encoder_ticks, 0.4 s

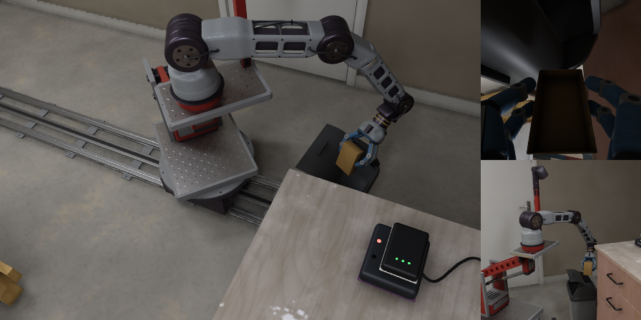R joints -73 91 54 -21 78 73, 510 465 598, 16 -71 -69, 97 23 -1, 63, tips 18 -39 147, 18 39 147, -18 40 146, -18 -40 147. Torso joints 424. Base. Camera 1299 -136 1837, -60 14 -79, 34 93 -9
1216,3083,2664,1804,2937,2873,63,18,-39,147,18,39,147,-18,40,146,-18,-40,147,424,0,0,2048

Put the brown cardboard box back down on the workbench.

1284,2950,2825,1863,2812,2894,67,18,-41,147,18,42,147,-18,14,141,-18,-13,141,424,0,0,2048
